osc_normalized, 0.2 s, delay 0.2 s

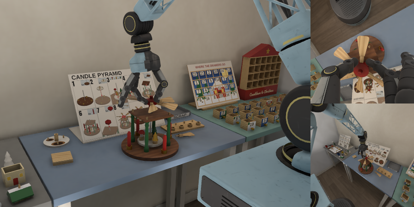R 673 22 222, -15 -11 -98, 48 86 -17, 20, tips 0 -23 175, 30 112 167, 0 20 178, -30 112 167. Camera -199 604 534, 78 -54 -30, -56 -83 3

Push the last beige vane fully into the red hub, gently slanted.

[0.033, -0.079, 0.113, 0.002, -0.016, -0.483, 0.73, 0.000, 0.000, 0.000, 0.000, 0.000, 0.000, 0.000, 0.000, 0.000, 0.000, 0.006, -0.006]
